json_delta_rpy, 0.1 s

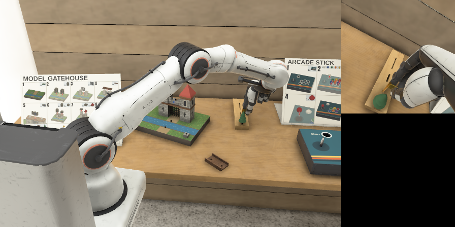R 704 -434 77, 4 16 -99, 100 5 5, 0, tips 21 56 176, 33 75 177, 8 74 177, -14 58 82, -31 59 74. Base. Camera -521 -351 794, 83 18 -53, 21 -98 -1

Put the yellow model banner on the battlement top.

{"arm": {"position": {"x": -0.2, "y": 0.2, "z": 3.2}}}
